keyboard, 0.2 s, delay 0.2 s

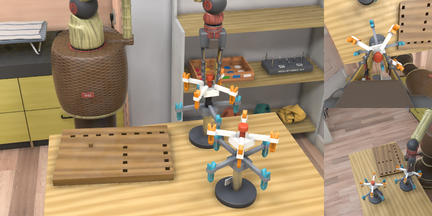R 176 770 1430, 0 100 -1, -100 0 -3, 30. Camera 1059, 0 54 84, 100 0 0

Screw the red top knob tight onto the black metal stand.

> e23 x2
